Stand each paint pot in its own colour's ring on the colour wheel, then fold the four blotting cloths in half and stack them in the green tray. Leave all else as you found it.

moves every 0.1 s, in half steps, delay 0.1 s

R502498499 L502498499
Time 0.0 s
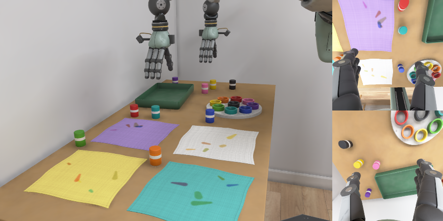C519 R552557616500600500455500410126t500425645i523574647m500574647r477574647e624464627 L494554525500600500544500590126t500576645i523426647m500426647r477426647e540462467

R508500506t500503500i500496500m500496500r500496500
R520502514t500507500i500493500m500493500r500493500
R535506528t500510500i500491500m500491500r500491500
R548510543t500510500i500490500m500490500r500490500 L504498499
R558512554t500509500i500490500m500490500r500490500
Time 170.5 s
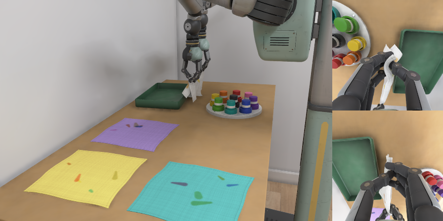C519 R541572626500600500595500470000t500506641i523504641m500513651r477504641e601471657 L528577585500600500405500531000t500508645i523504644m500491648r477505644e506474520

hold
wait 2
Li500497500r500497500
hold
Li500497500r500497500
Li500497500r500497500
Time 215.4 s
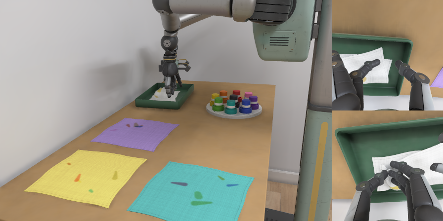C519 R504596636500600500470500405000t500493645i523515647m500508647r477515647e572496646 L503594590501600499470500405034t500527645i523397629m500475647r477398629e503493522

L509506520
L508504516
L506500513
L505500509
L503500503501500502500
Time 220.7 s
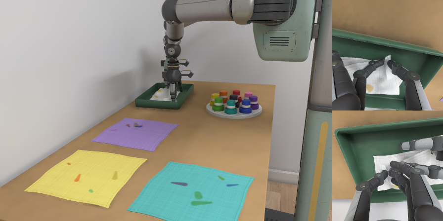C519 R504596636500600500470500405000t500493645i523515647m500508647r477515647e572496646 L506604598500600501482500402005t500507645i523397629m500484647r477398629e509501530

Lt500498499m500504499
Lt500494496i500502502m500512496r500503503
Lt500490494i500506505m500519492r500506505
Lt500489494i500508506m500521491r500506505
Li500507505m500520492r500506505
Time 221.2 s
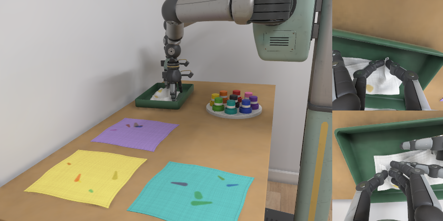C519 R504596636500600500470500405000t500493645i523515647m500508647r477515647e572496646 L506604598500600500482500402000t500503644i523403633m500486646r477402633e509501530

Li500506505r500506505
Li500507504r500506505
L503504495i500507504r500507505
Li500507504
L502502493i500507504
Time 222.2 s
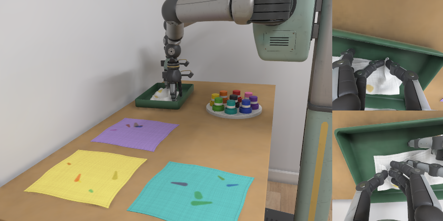C519 R504596636500600500470500405000t500493645i523515647m500508647r477515647e572496646 L506604598500600501482501402000t500503644i523422645m500486646r477413640e509501530

Lr500506503
Lr500506503
L503504497r500506503
hold
L503502497r500505502
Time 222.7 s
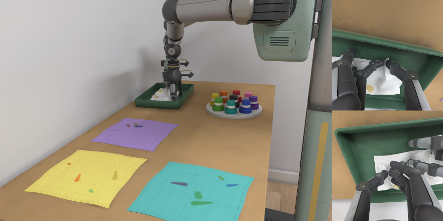C519 R504596636500600500470500405000t500493645i523515647m500508647r477515647e572496646 L506604599500600500482500402000t500504644i523422645m500486646r477419644e509501531

hold
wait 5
L501500496
L499496496
R501498496 L496490495499504498500
R500496494 L496484495
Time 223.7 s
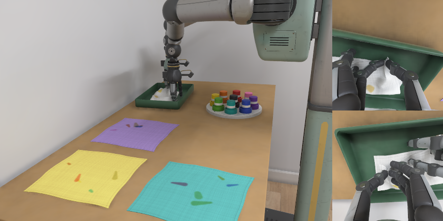C519 R504596636500600500470500405000t500493645i523515647m500508647r477515647e572496646 L506603599500600500482500402000t500504644i523422645m500486646r477422645e509501531

R498496494 L492480494500504500500
R498498494 L490480495501506502500
R500498494 L485482494500506500500
R500498494 L485486494500504500500
R498498494 L483488493500504500500
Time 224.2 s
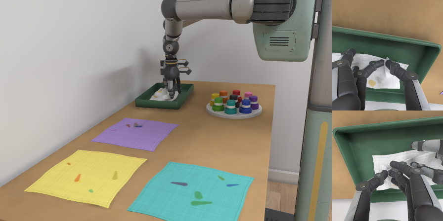C519 R504596635500600500470500405000t500493645i523515647m500508647r477515647e571496646 L503599598500600500477500403000t500504644i523422645m500486646r477423645e508498530

R498498494 L481492494500506500500
R498498494 L478494492500506500500
R498498494 L480494492500504500500
L480494492500504500500
R501498496 L483496493500504500500
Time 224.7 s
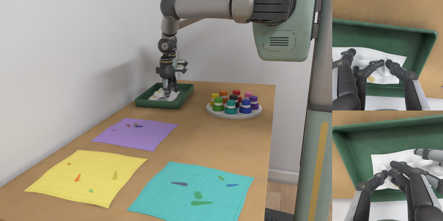C519 R503596634500600500470500405000t500493645i523515647m500508647r477515647e570496645 L498598597500600500473500404000t500504644i523422645m500486646r477423645e508497529

R501498496 L487496494
R501498496 L494496496501502502500
L496498495
hold
R501498497
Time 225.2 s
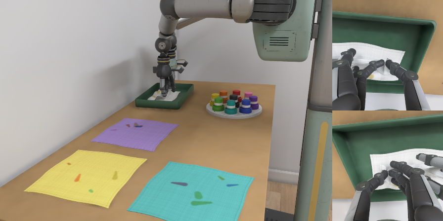C519 R503596634500600500470500405000t500493645i523515647m500508647r477515647e570496645 L495597597500600500471500404000t500504644i523422645m500486646r477423645e507497529

hold
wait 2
R505500496 L505500496
R507502496 L507500496
R511504494 L507502496
R513506494 L509504495
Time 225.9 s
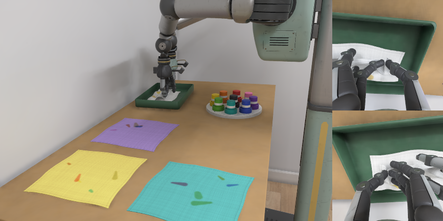C519 R504597633500600500470500405000t500493645i523515647m500508647r477515647e571497645 L496598597500600500471500404000t500504644i523422645m500486646r477423645e507497528

R514508491 L511506494
R514508491 L511506494
R515508493 L511506494
R515510493 L511508494
R513510494 L509508495
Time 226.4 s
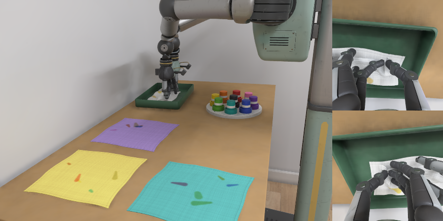C519 R507600632500600500470500405000t500493645i523515647m500508647r477515647e573498647 L498600596500600500471500404000t500504644i523422645m500486646r477423645e507498528

R513510494 L509508495
R511508494 L507506496
R507504496 L505504496
hold
R503500497 L503498497
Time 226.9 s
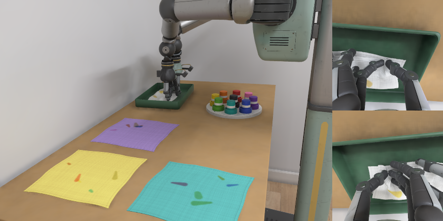C519 R509602631500600500470500405000t500493645i523515647m500508647r477515647e574499648 L499602596500600500471500404000t500504644i523422645m500486646r477423645e507499528

hold
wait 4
R501496496
hold
hold
hold
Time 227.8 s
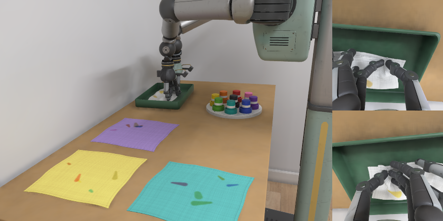C519 R509602631500600500470500405000t500493645i523515647m500508647r477515647e574499648 L499602596500600500471500404000t500504644i523422645m500486646r477423645e507499528

Lt500504499m500501501
hold
Lt500505499
Lt500507501
Lt500508501
Lt500509502
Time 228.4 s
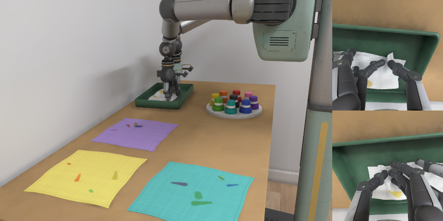C519 R509602631500600500470500405000t500493645i523515647m500508647r477515647e574499648 L499602596500600500471500404007t500511644i523422645m500487647r477423645e507499528

Lt500509501
Lt500509501
Lt500509501
Lt500509501
Lt500509501
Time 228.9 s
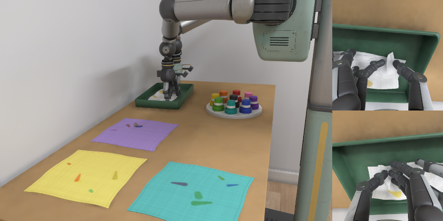C519 R509602631500600500470500405000t500493645i523515647m500508647r477515647e574499648 L499602596500600500471500404019t500524646i523422645m500487647r477423645e507499528

Lt500509500
Rt500497498m500502499 Lt500508500
Rt500496499m500503500 Lt500508500
Rt500495499m500503500 Lt500508499
Rt500493500m500503500 Lt500508499
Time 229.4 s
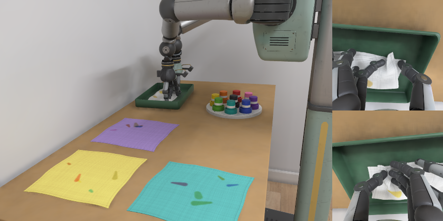C519 R509602631500600500470500405003t500489644i523515647m500511647r477515647e574499648 L499602596500600500471500404031t500535646i523422645m500487647r477423645e507499528

Rt500493501 Lt500507499
Rt500492501
Rt500491501
Rt500492501 Lt500502500
Rt500492500
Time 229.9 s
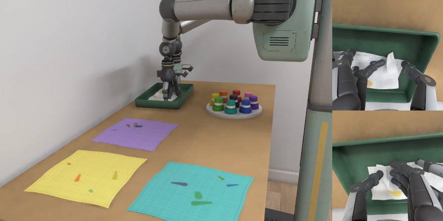C519 R509602631500600500470500405016t500478646i523515647m500513647r477515647e574499648 L499602596500600500471500404037t500542645i523422645m500487647r477423645e507499528

Rt500492500
Rt500491500
Rt500491500
Rt500491500
Rt500491500 L501498496
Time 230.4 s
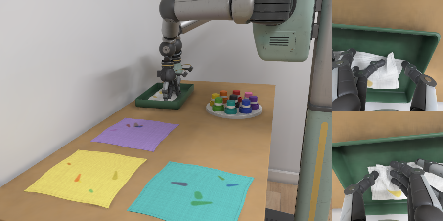C519 R509602631500600500470500405028t500467646i523515647m500513647r477515647e574499648 L499602596500600500471500404038t500543645i523422645m500487647r477423645e507499528

R503496501t500491499 L499496492
R503492508t500493499 L497492486
R504484511e501488502 L496486480
R506476513e504480505 L495478479
R506470511e506484504 L497472480
